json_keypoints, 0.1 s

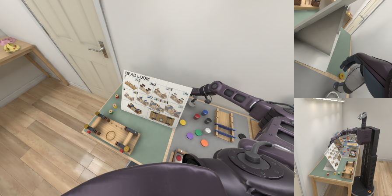R 467 -358 93, -1 1 -100, 71 70 0, 38, tips 13 14 104, 20 64 105, 5 65 105, -8 34 55, -18 34 49. Base. Head -8 55. Camera 122 -14 667, 57 -8 -82, -14 -99 0
{"arm": {"points": [468.4, -358.3, 213.3, 446.4, -377.9, 93.4, 488.0, -337.2, 93.2], "thumb": [12.7, 13.6, 104.0], "index": [19.6, 64.4, 105.2], "middle": [5.3, 64.6, 105.2], "ring": [-8.4, 33.8, 55.3], "little": [-18.4, 33.5, 49.3]}, "base": [0.0, 0.0, 0.000], "head": [-0.141, 0.959]}

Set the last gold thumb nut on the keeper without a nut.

{"arm": {"points": [515.3, -355.0, 193.5, 491.5, -372.5, 73.6, 538.4, -337.9, 73.4], "thumb": [12.3, 13.1, 104.0], "index": [19.6, 64.2, 105.1], "middle": [5.2, 64.5, 105.2], "ring": [-8.4, 33.9, 55.5], "little": [-18.3, 33.6, 49.1]}, "base": [0.1, 0.1, 0.000], "head": [-0.143, 0.958]}
